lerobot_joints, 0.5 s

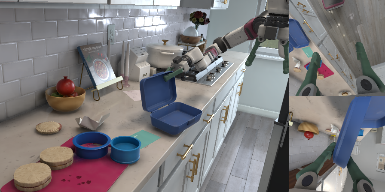R joints -27 57 110 -1 -22 70, 406 -507 179, 87 -18 -46, 26 96 13, 4. L joints 93 -1 28 -161 114 -152, 537 -42 348, 0 0 -100, 0 100 0, 100. Torso joints 928. Camera 1454 199 518, -75 -58 -33, -63 77 8
{"right_j1.pos": -27.5, "right_j2.pos": 56.9, "right_j3.pos": 109.6, "right_j4.pos": -1.2, "right_j5.pos": -22.4, "right_j6.pos": 69.5, "right_grip.pos": 4, "left_j1.pos": 93.4, "left_j2.pos": -1.4, "left_j3.pos": 27.8, "left_j4.pos": -160.9, "left_j5.pos": 114.1, "left_j6.pos": -152.4, "left_grip.pos": 100, "t1.pos": 927.9}

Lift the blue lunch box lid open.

{"right_j1.pos": -25.6, "right_j2.pos": 51.8, "right_j3.pos": 106.9, "right_j4.pos": 1.5, "right_j5.pos": -20.7, "right_j6.pos": 63.0, "right_grip.pos": 0, "left_j1.pos": 93.8, "left_j2.pos": -1.3, "left_j3.pos": 26.7, "left_j4.pos": -160.8, "left_j5.pos": 113.5, "left_j6.pos": -152.6, "left_grip.pos": 100, "t1.pos": 927.9}
